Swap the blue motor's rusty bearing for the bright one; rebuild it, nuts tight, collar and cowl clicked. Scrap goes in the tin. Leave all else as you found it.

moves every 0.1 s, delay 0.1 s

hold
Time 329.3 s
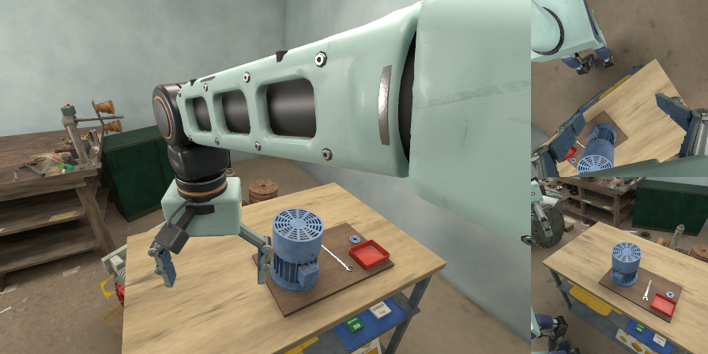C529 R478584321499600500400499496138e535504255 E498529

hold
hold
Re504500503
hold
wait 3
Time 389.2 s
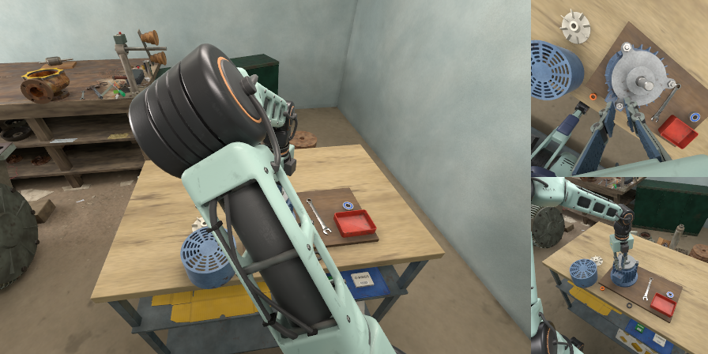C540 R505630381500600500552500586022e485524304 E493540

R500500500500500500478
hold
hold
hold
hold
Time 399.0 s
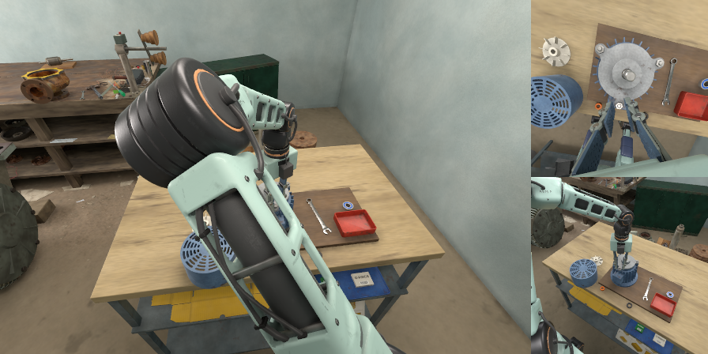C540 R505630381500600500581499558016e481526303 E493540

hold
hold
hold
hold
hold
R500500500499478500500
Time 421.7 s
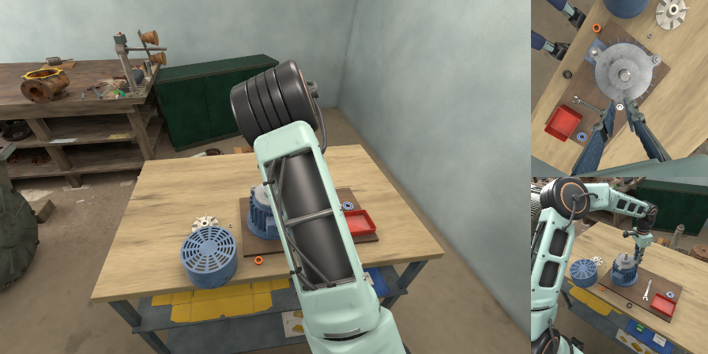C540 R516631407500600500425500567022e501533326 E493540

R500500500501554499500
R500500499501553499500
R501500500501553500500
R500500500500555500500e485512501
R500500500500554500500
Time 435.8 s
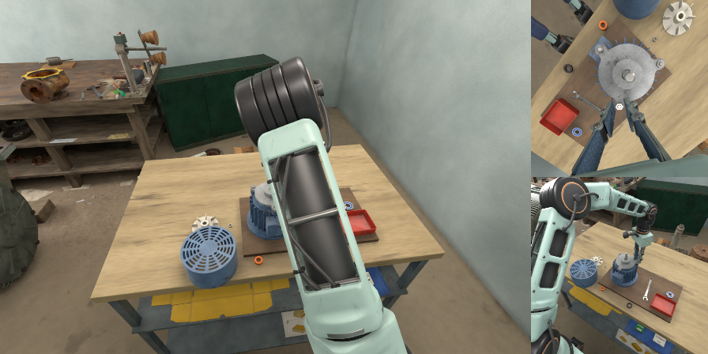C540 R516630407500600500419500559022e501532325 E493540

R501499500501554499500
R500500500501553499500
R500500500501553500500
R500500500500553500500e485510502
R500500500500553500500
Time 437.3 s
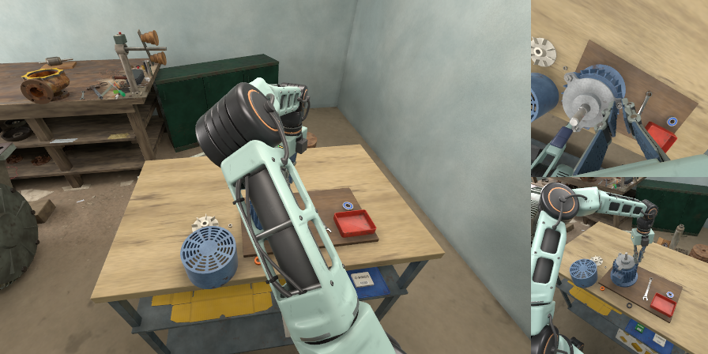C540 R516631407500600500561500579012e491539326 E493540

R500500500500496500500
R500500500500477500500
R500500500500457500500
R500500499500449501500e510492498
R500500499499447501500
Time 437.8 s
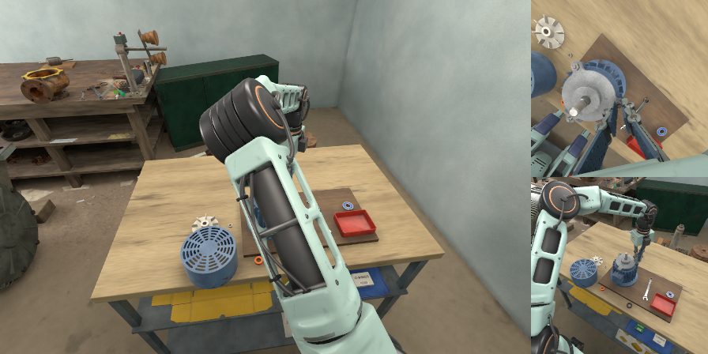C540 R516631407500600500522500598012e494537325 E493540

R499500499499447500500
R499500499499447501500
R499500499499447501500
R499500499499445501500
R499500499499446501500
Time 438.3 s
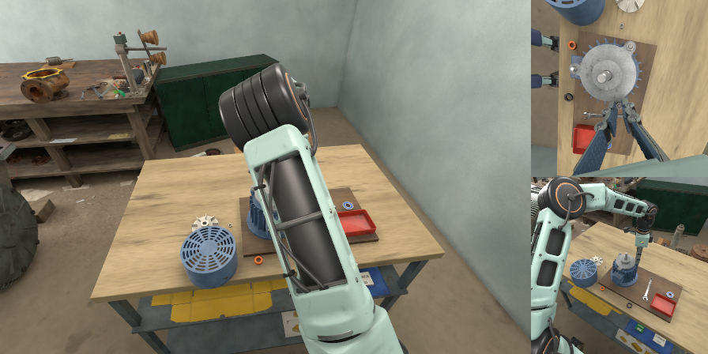C540 R516630407501600501430500571012e501532325 E493540

R499501499499447501500e512496501
R499501499498446501500
R499501499498447500500
R499501499499446501500
R499501499499446501500
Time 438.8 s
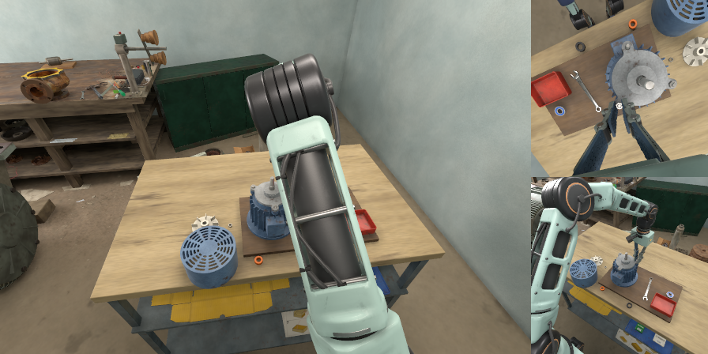C540 R516630407501600500402501479012e509529325 E493540

R499501499499446501500
R499501499499446501500
R499501499499446501500e512498501
R499501499499447501500
R499501499499446501500
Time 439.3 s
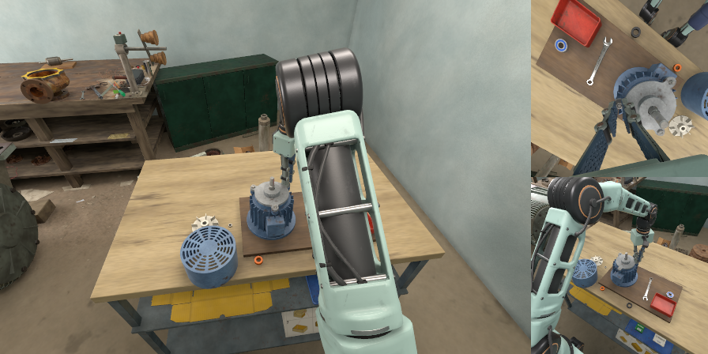C540 R516630407500600501465501406012e516527325 E493540

R499501499499446501500
R499501499499446501500
R499501499499446501500
R499501499499447501500e511501503
R499501499499446501500
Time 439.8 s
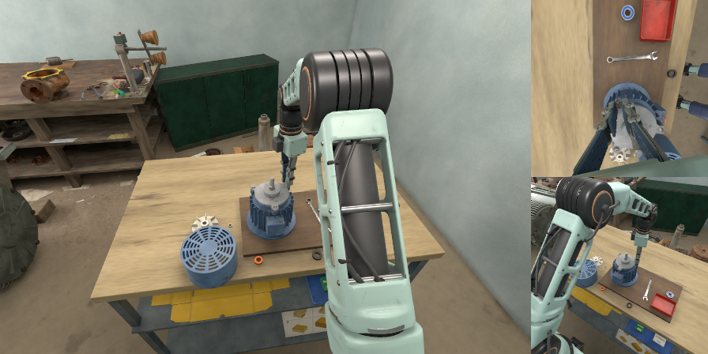C540 R516630407500600501561501421012e523527326 E493540

R499501499499447501500
R499501499499451501500
R499501500499469500500
R498501500499488500500
hold
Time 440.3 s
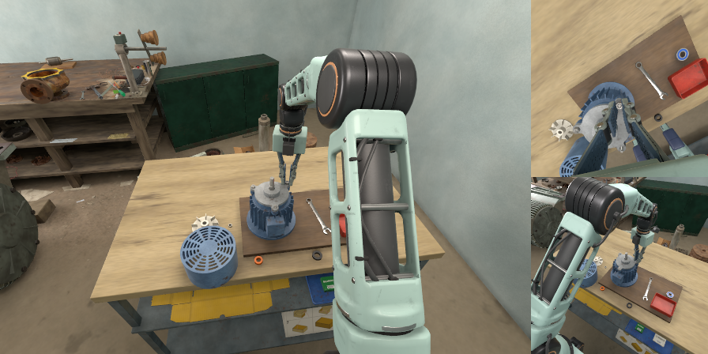C540 R516630407500600500599500487012e528527327 E493540

hold
R499501499500501501514
R499501499500501501510
hold
hold
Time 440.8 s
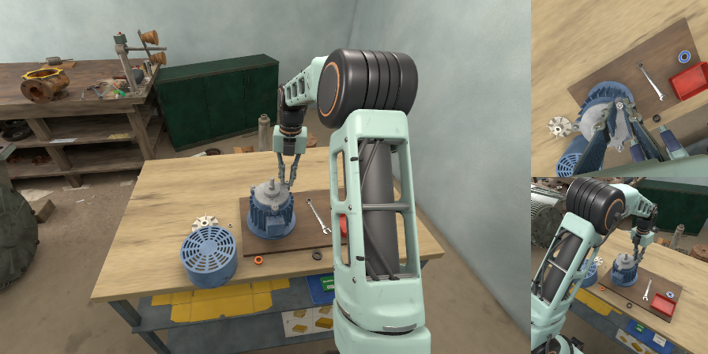C540 R516630407500600500599500487022e529527327 E493540

R501500501500504500500
R500500501500523500500
R500500500500543499500
R500500500500551499500
R500500500500553499500
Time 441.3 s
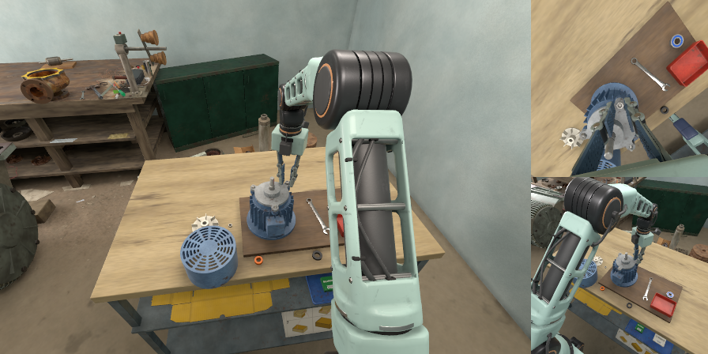C540 R516630407500600500585500447022e525527326 E493540

R500500500500553500500e484500498
R500500500501554500500
R500499500501554499500
R501500500500553499500
R500501500500554499500
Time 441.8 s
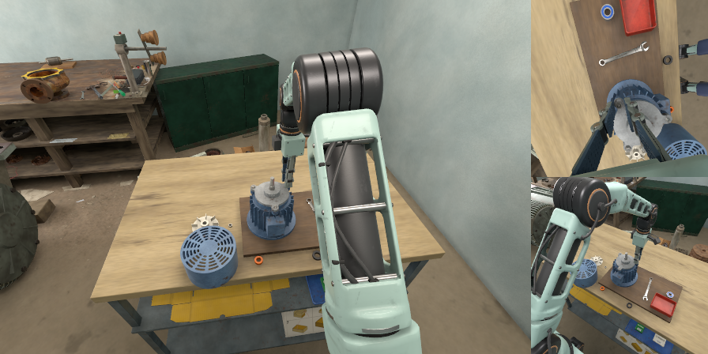C540 R516630407500600500511500401022e519527326 E493540

R500500500500554499500
R500500500500553500500
R500500500500554500500
R500500500500554499500e483504499
R500500500501554499500
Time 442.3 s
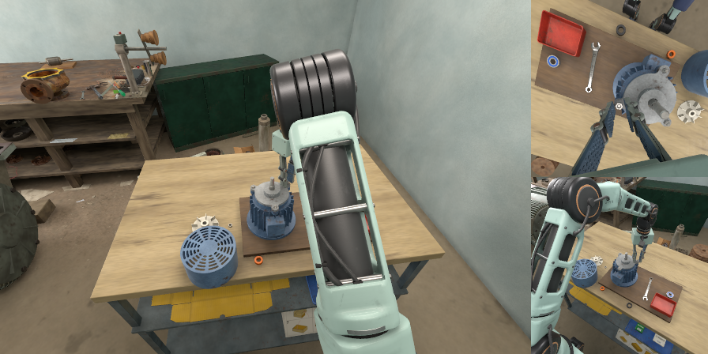C540 R516630407500600500416500446022e510529325 E493540

R500500500501553499500
R501500500500554500500
R500500500500554500500
R500500500500553499500
R500500500501553499500e484507500
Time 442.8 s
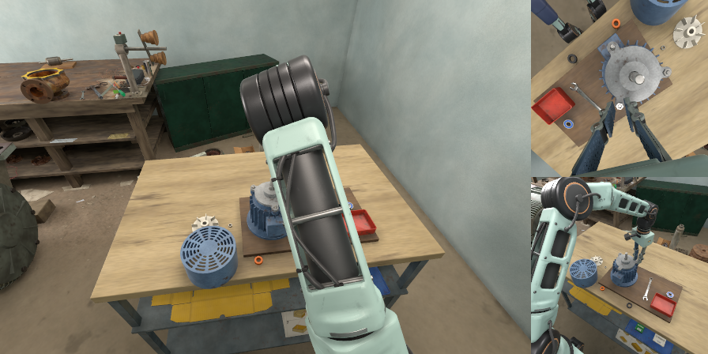C540 R516630407500600500406500533022e504531325 E493540

R500500500501553499500
R500500500500554500500
R500500500500554500500
R500500500501554499500
R500500500501554499500e484510500
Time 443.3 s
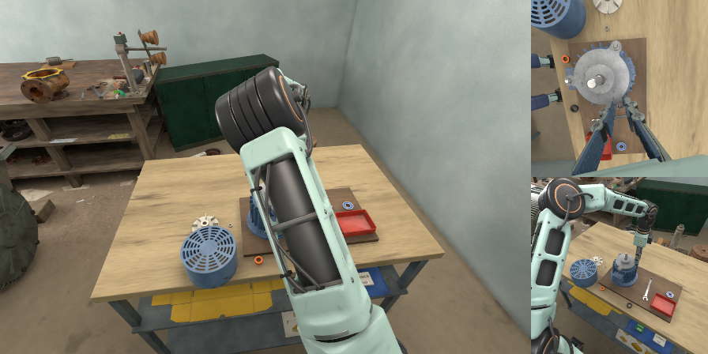C540 R516630407500600500487500599022e496535325 E493540

R500500500501554500500
R500500500500549500500
R500500500500531500500
hold
R500500500
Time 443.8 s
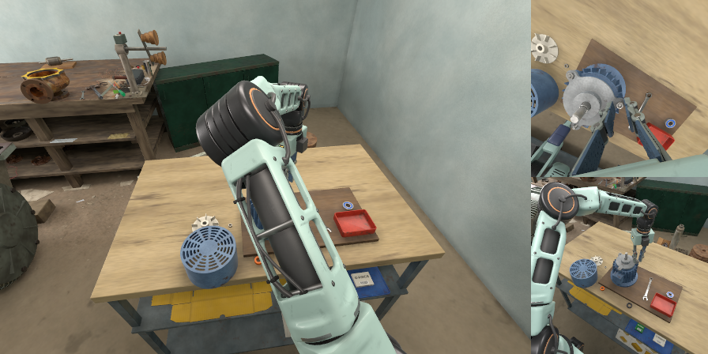C540 R516630407500600500561500579022e491539326 E493540

R500500500500500500478
hold
R500500500
hold
hold
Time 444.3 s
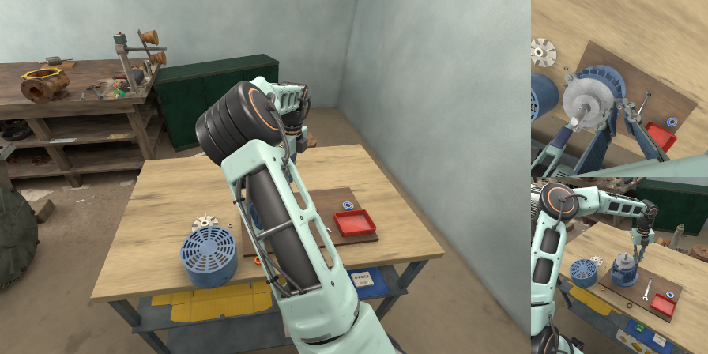C540 R516630407500600500561500579013e491539326 E493540

hold
R500500499500496500500
R500500499500478500500
R500500499499458500500
R500500499499449500500e510493500
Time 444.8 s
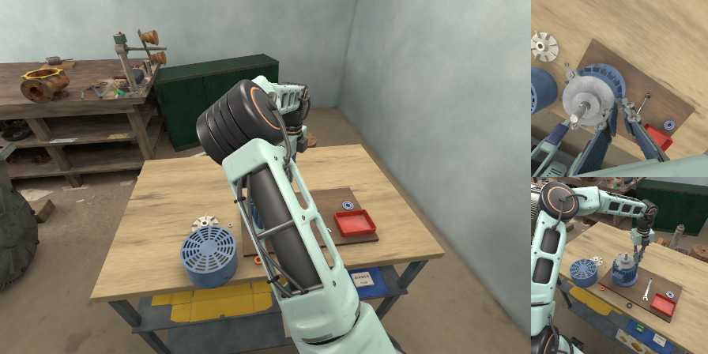C540 R516630407500600500542500591012e493537325 E493540

R500500499499448500500
R500500499499448501500
R500500499499447501500
R500500499499447501500
R500500499499446501500e512495501
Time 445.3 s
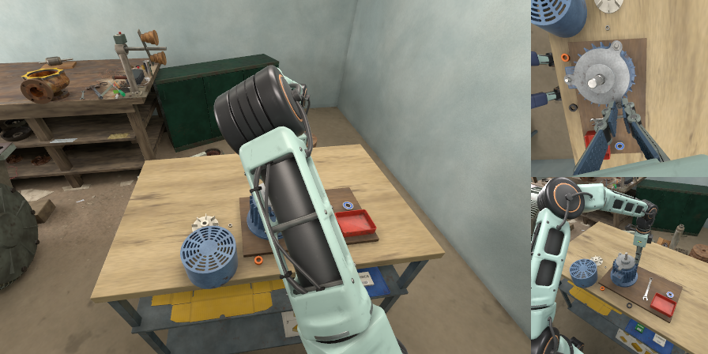C540 R516630407500600501447500585012e500532325 E493540

R500500499499448501500
R500500499499447500500
R500500500499447500500
R500500500499447501500
R499501499499448501500
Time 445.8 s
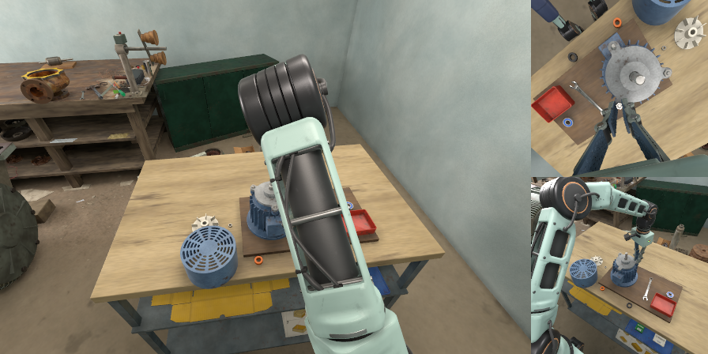C540 R516630407500600501400500502012e507529325 E493540

R499501499499448500500
R499501499499447500500
R499501499499447501500e511498502
R499501499499447501500
R499501499499447501500
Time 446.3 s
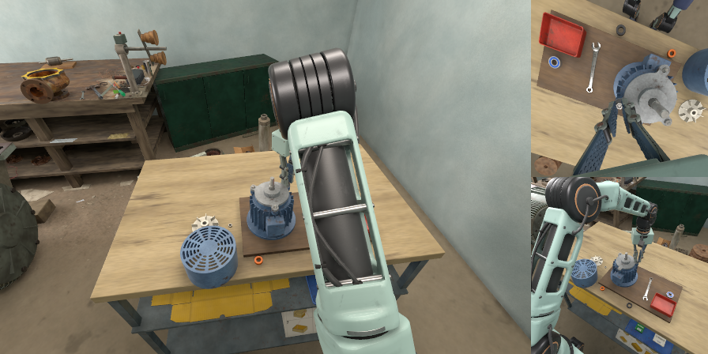C540 R516630407500600501443501418012e514527325 E493540

R499501499499447501500
R499501499499447501500
R499501499499447501500
R499501499499448501500
R499501499499448500500
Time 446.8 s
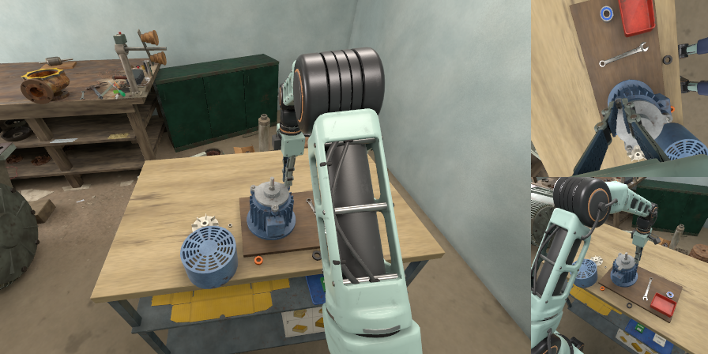C540 R516630407500600501538501408012e522527326 E493540

R498501499499451500500e509501502
R499498499499469501500
R499496499
hold
R499498500500500500500
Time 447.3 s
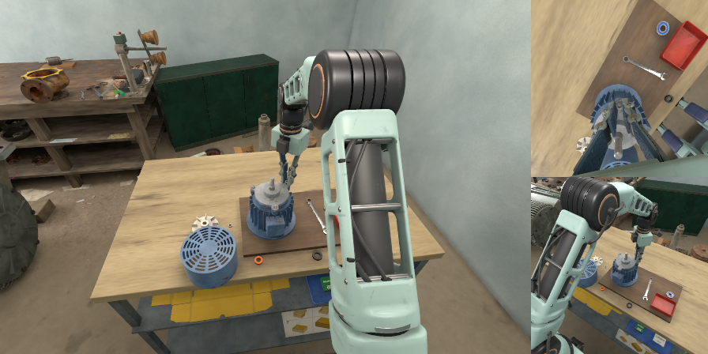C540 R516629407500600500582500443012e525526326 E493540

hold
hold
R500496500
R500489498500503500500
R498477490500516500500
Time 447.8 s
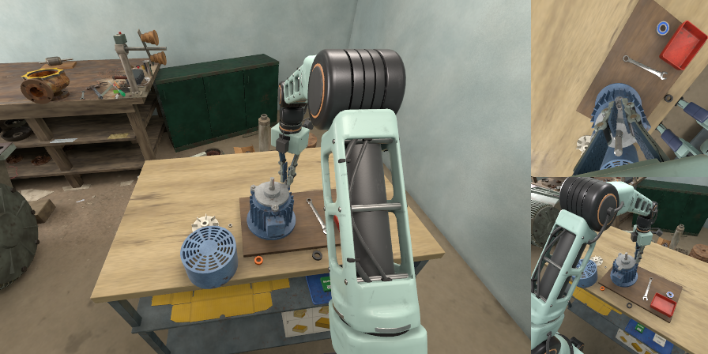C540 R516628407500600500582500443012e525526326 E493540

R496470479500529500500
R494475465500537499500
R492486455500541499500
R491499451499543500500
R491510450499544500500
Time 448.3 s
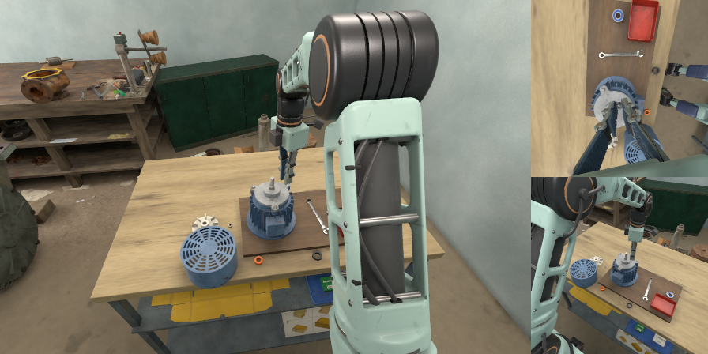C540 R513616390500600501534501406012e521512307 E493540

R492522454499542500500
R492532458499543500500
R494538466499543500500
R495543472500543499500e485503501
R496548476500543499500e481507510
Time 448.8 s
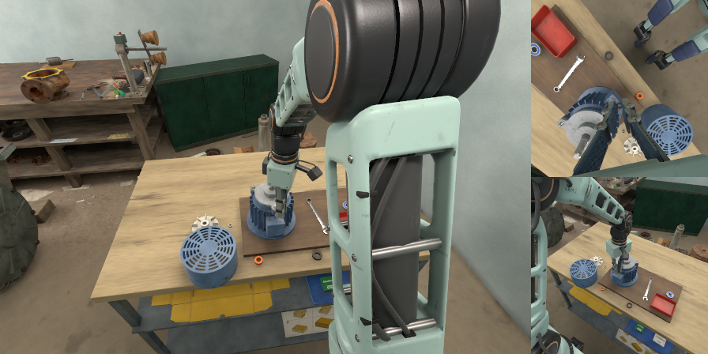C540 R509632368500600500455500411012e516509299 E493540

R496549482500542500500e481511517
R498550487500543500500
R499550491501542500500
R499545495501536500500
R500538497500529500500
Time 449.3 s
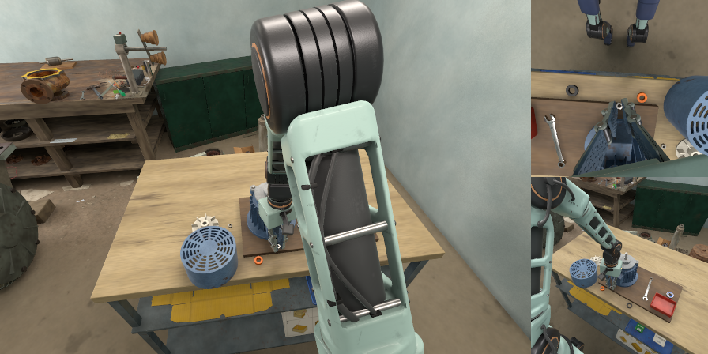C540 R507659360500600500405500469012e506519312 E493540

R500527499500517500500
R500517499
R500508499
hold
hold
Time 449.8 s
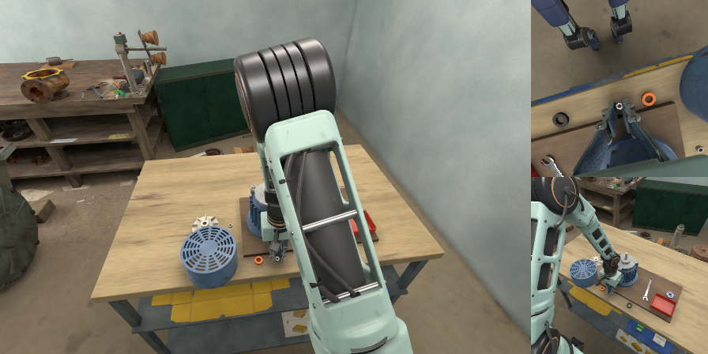C540 R507670360500600500401500490012e504523317 E493540

R500502500500500500515
R500502500500500500512
hold
hold
hold
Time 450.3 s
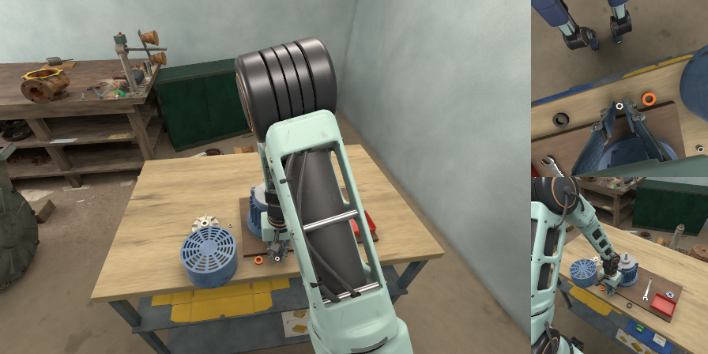C540 R507670360500600500400500490023e504523317 E493540

hold
R499498500
R499492500
R499478501500507500500
R499462502500521500500
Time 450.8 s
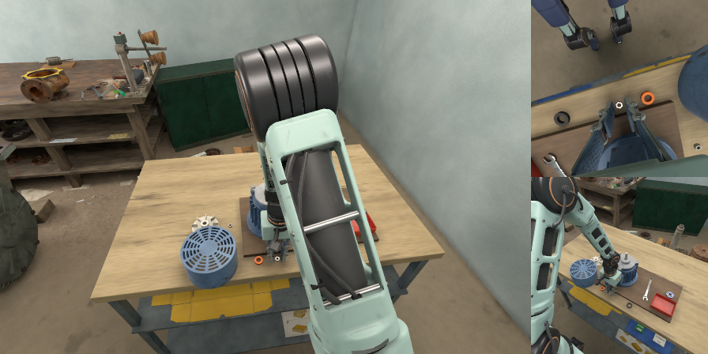C540 R507665360500600500400500494024e504521314 E493540

R499453504500531499500
R497451506500534499500
R495451510500535500500
R494452514500536500500
R493454518500536499500
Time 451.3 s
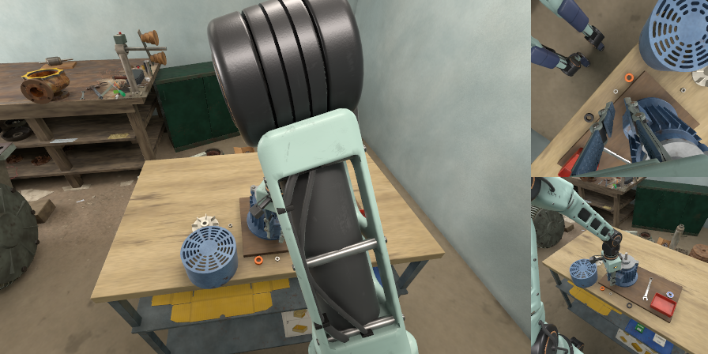C540 R505639364499600501416499554024e502512297 E493540

R490456523500536499500
R488459528499536499500
R486464533499536500500e481511508
R483471538500536500500
R481478542501536499500
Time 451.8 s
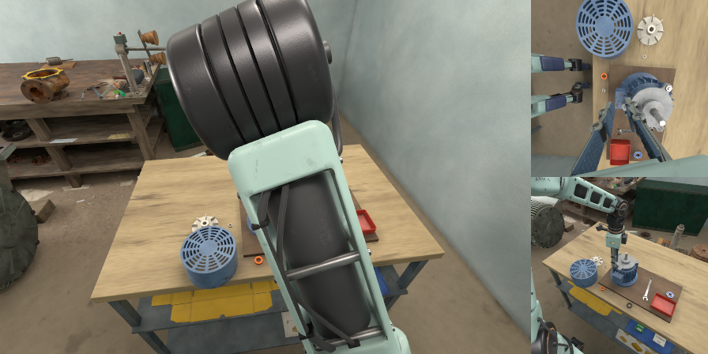C540 R499620377500600500462500592024e497513296 E493540

R481488545500536499500
R480498547500536500500
R483509542501533500500
R486518533501530500500
R491522520501521500500
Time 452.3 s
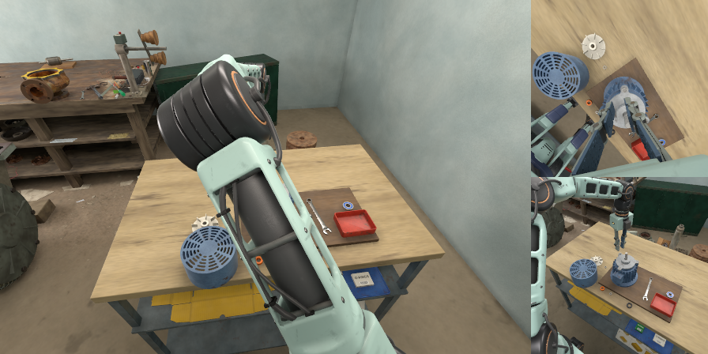C540 R489618401501600499530501595024e485533315 E493540

R496519509501510500500
R499512502
hold
R501502500
hold
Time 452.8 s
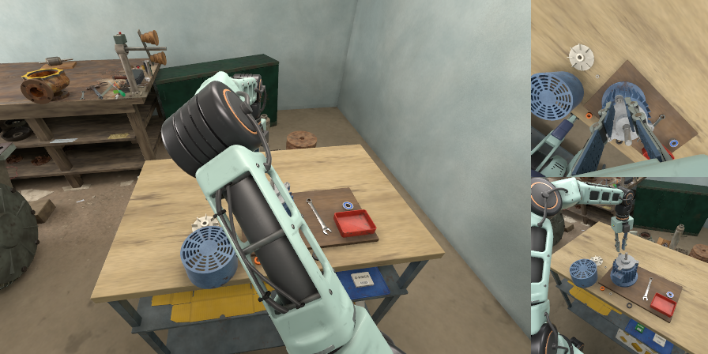C540 R488624403501600500538500592024e484536318 E493540

R500500500
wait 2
R500505499
R500511499
R500515499
R501516500
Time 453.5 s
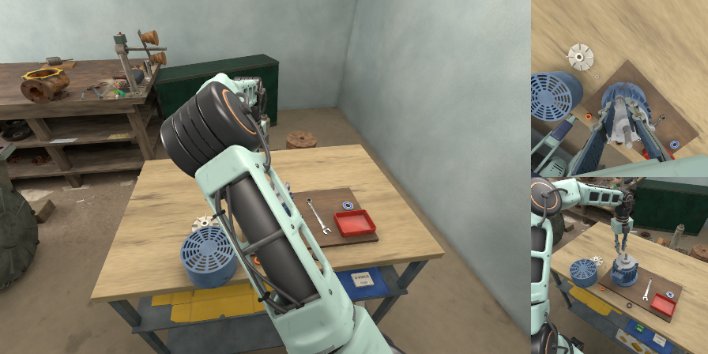C540 R487627403500600500538500592024e483537318 E493540

R501513500500499501500
R500508500
hold
hold
hold
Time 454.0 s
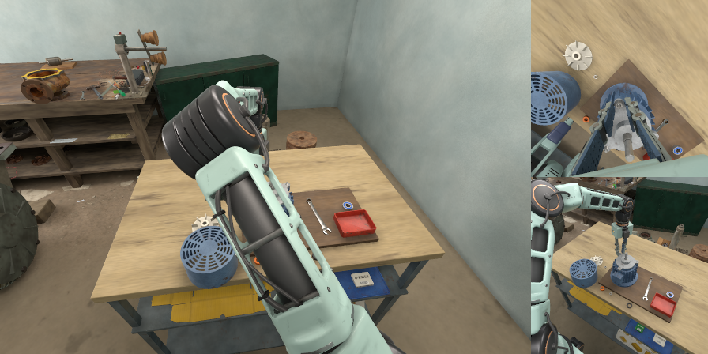C540 R488631403500600500537500593024e483538319 E493540

R499501500500500500476
hold
hold
R500501499
hold
hold
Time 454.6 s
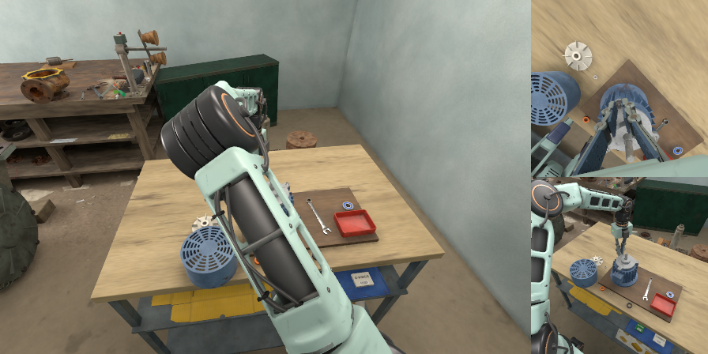C540 R488631403500600500537500593012e483538319 E493540

hold
hold
R500501500500478500500e502499500
R500501500500456500500
R500501500499447500500
R500501500499447500500
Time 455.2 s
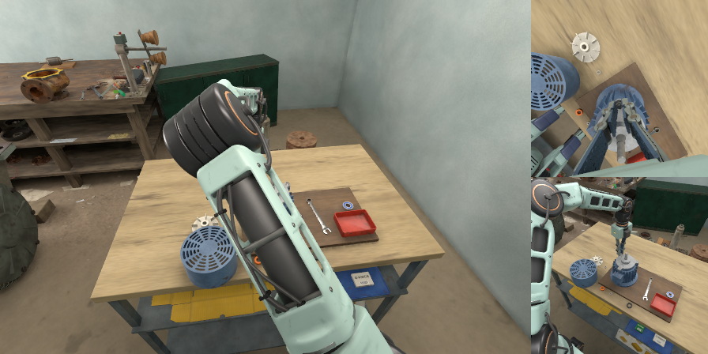C540 R488631403500600500497500600012e486536319 E493540

R500501500499447500500
R500501500499447501500
R500501500499447501500e512495503
R500501499499447500500
R500501499499447500500
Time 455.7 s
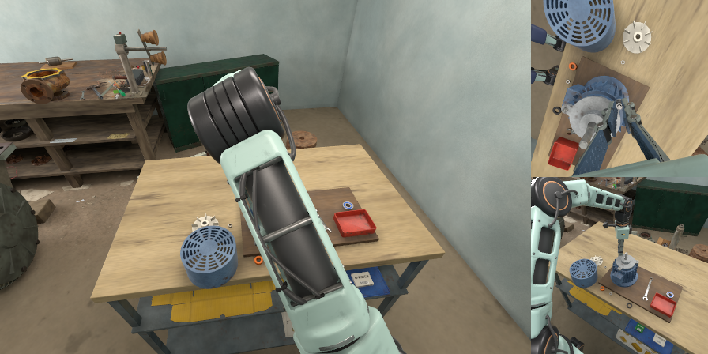C540 R487631403500600501414500551012e492532320 E493540

R500501499499448500500
R500501499498447500500
R500501499498447500500
R500501499499446501500
R500501499499446501500e511497504
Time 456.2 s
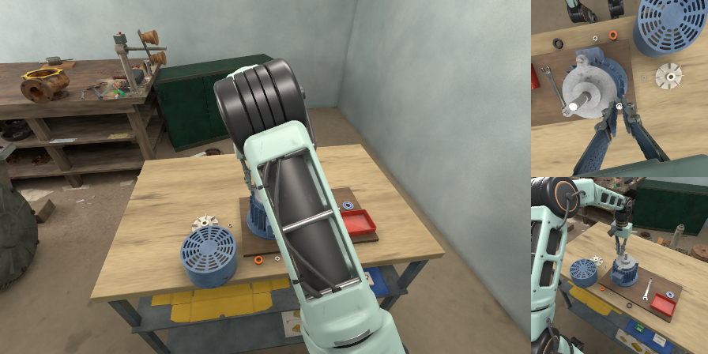C540 R488631403500600501410501457012e500529322 E493540

R500502499499447500500
R500502499499448500500
R500502499498448500500
R500502499498447500500
R500502499499447501500
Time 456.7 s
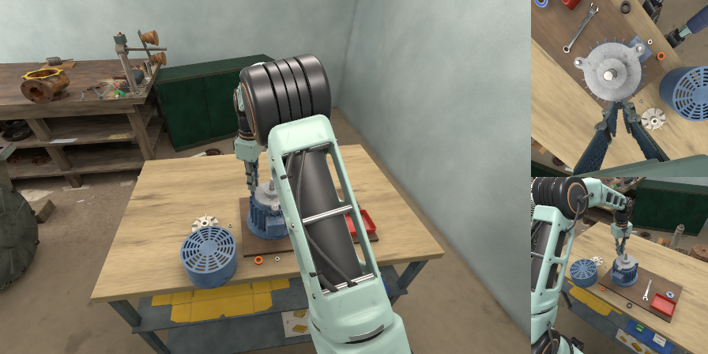C540 R488631403501600500487501401012e507528324 E493540

R500502499499448501500
R500502499499447501500e510501504
R500502499499447500500
R499502499499447500500
R499502500498447500500
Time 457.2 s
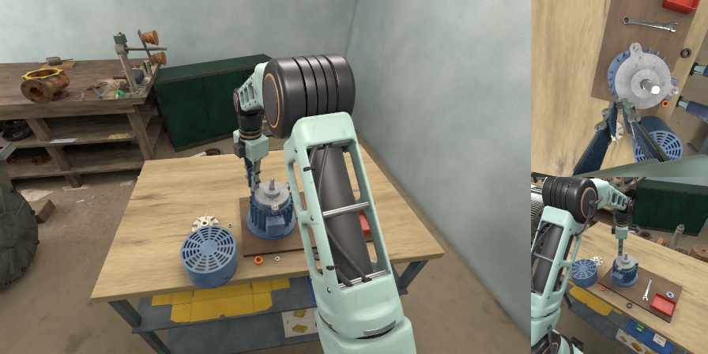C540 R488631403500600501569500428012e512528325 E493540

R499502500498447501500
R499502500499451501514
R499502500500469501510
hold
hold
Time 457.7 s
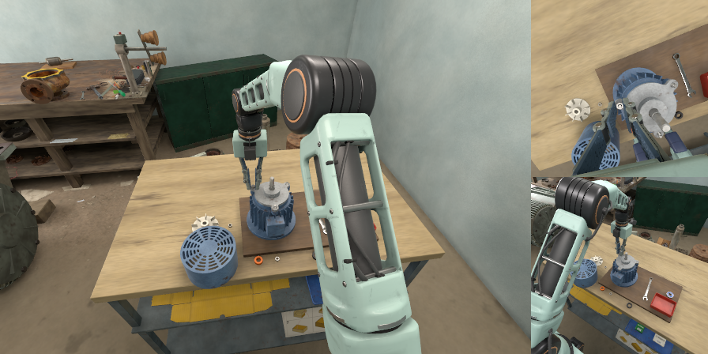C540 R487631403500600501600500507022e518529327 E493540

R501502500499504500500
R501502500500523500500
R501502500500543500500
R501502499500554500500
R500502500500555500500
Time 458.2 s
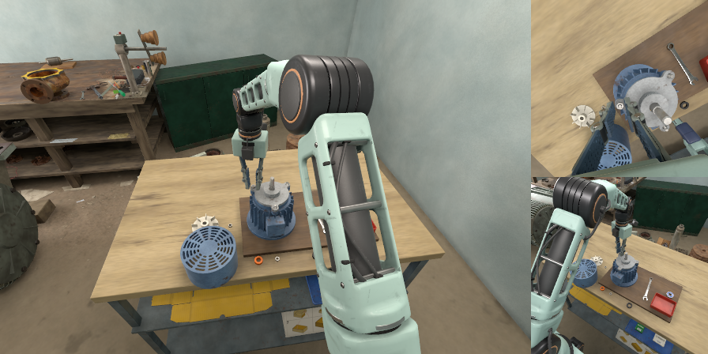C540 R488631403500600500594500466022e515528326 E493540

R500501499500555500500e484500496
R499501500500554500500
R499501500500554499500
R500501501501555499500
R500501500501554499500
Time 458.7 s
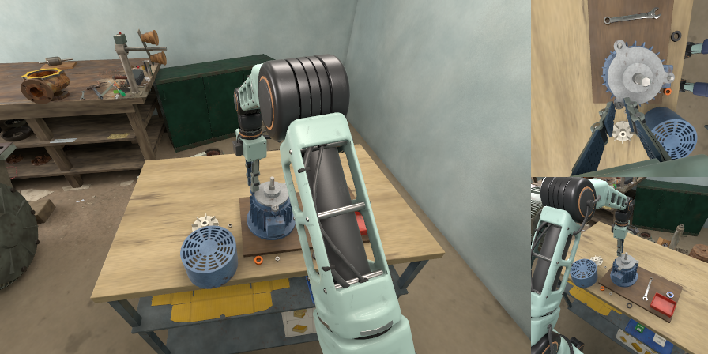C540 R488631403500600500520500402022e507528324 E493540

R500501500501553500500
R500501500500554500500
R499501501500554500500
R500501500500554499500e483504497
R501501500500554499500
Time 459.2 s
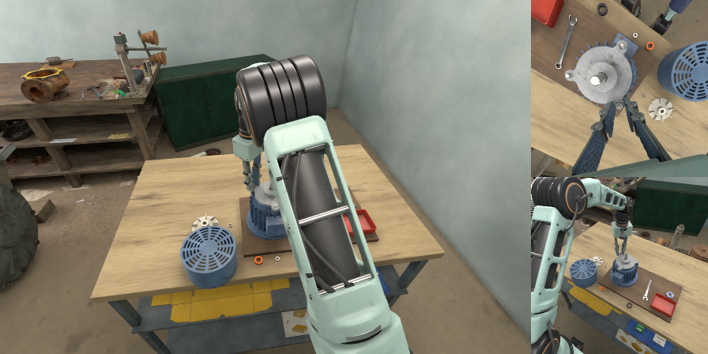C540 R488631403500600500428500431022e501529322 E493540

R501501500500553499500
R501501500501553500500
R500501500501554500500
R500501499500554499500
R500501500500553499500
